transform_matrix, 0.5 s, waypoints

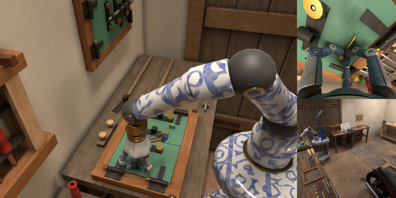R 474 159 830, 0 -1 -100, -3 100 -1, 8, tips 0 -15 132, 4 3 131, -13 7 132. Base. Camera 273 645 1557, 24 -73 -64, -95 -30 -1
matrix: -0.999 -0.033 -0.002 0.474 -0.033 0.999 -0.005 0.159 0.002 -0.005 -1.000 0.830; gripper: 0.008; thumb: 0.000 -0.015 0.132; index: 0.004 0.003 0.131; middle: -0.013 0.007 0.132
base: 0.000 0.000 0.000

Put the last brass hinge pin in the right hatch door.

matrix: -0.999 -0.033 -0.002 0.474 -0.033 0.999 -0.005 0.159 0.002 -0.005 -1.000 0.843; gripper: 0.000; thumb: 0.000 -0.012 0.130; index: 0.002 0.001 0.129; middle: -0.010 0.006 0.130
